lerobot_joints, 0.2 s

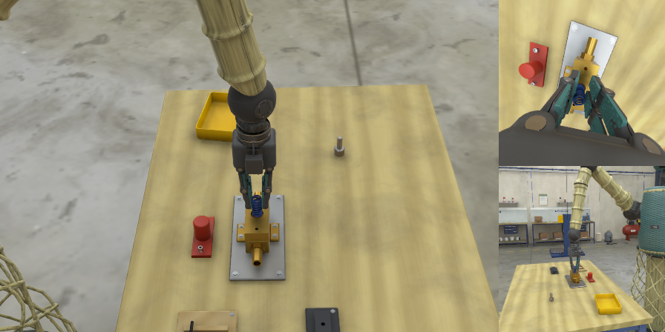R joints 133 17 -11 118 -15 -13 -56, 598 -404 106, 0 0 -100, 78 -63 0, 20. Torso joints 790. Base. Camera 15 -1209 1026, 44 62 -65, 79 -61 -5
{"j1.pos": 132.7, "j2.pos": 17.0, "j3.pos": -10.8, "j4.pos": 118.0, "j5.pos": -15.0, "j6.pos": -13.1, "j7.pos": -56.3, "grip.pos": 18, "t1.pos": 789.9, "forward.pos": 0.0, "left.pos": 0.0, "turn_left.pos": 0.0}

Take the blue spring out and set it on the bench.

{"j1.pos": 132.7, "j2.pos": 17.0, "j3.pos": -10.9, "j4.pos": 118.0, "j5.pos": -15.0, "j6.pos": -13.1, "j7.pos": -56.3, "grip.pos": 14, "t1.pos": 789.9, "forward.pos": -0.1, "left.pos": 0.0, "turn_left.pos": 0.0}
